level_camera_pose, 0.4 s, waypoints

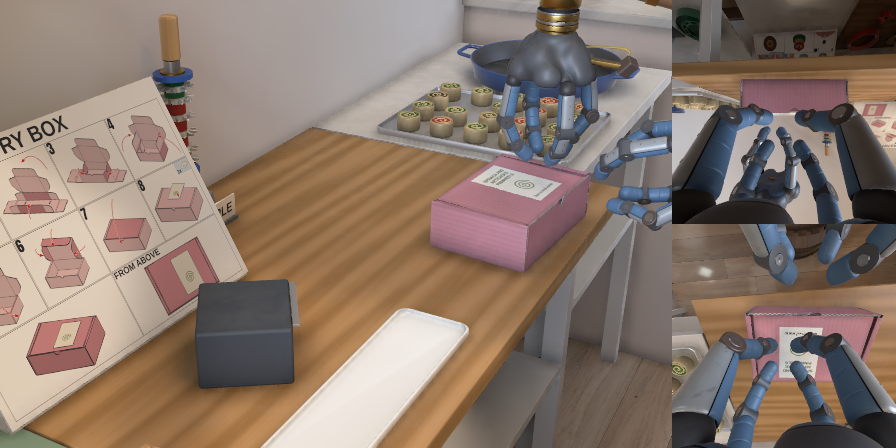R 309 522 1342, -1 100 0, -98 -1 -19, 34, tips 0 -27 179, 26 0 179, 0 27 179, -27 0 180. L 397 538 1248, -73 47 50, -13 62 -77, 50, tips 0 35 179, 35 0 179, 0 -35 179, -34 0 179. Base. Camera 647, 0 43 90, 100 1 0
R577631586499600500402499481034t500500500i500500500m500500500r500500500 L599634562427547550487562423050t500500500i500500500m500500500r500500500 B500500500

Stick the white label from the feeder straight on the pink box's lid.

R591620596500600500402500481034t500501500m500499500r501500500 L600634562427547550487562423050i499500500
